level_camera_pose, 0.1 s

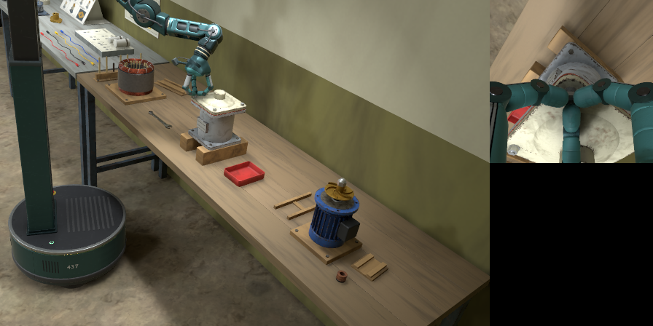R -91 756 1756, 1 100 0, 67 -1 74, 8, tips 0 -13 135, 10 6 136, -11 6 136. Base. Camera 986, 7 51 86, 99 -13 0
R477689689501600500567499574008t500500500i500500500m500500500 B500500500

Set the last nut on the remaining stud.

R477689689500600500580500560000t500510492i485492488m515492488
